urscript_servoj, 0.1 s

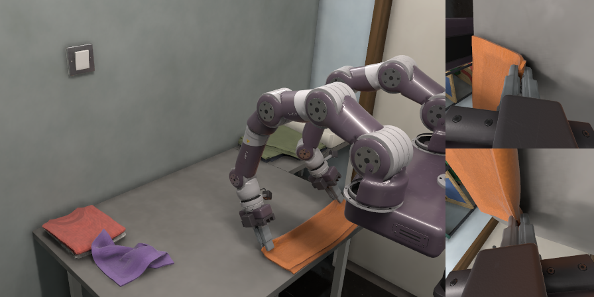R joints -5 63 35 67 -22 49 -69, 348 -228 813, -48 -33 -81, 86 -2 -50, 5. L joints -5 64 32 66 3 47 91, 364 156 808, -49 1 -87, 87 -2 -49, 7. Torso joints 810. Base. Camera -297 1094 1667, 61 -67 -43, -73 -68 2
servoj([-0.0860, 1.0989, 0.6120, 1.1771, -0.3898, 0.8501, -1.2077]) # right
rq_move(242) # right
servoj([-0.0834, 1.1178, 0.5578, 1.1583, 0.0457, 0.8172, 1.5958]) # left
rq_move(236) # left
set_torso([0.810])
set_base([0.000, 0.000, 0.0000])

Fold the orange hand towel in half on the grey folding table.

servoj([-0.0874, 1.0895, 0.6182, 1.1861, -0.3925, 0.8436, -1.2023]) # right
rq_move(255) # right
servoj([-0.0833, 1.1096, 0.5614, 1.1659, 0.0457, 0.8144, 1.5957]) # left
rq_move(233) # left
set_base([0.000, 0.000, 0.0001])
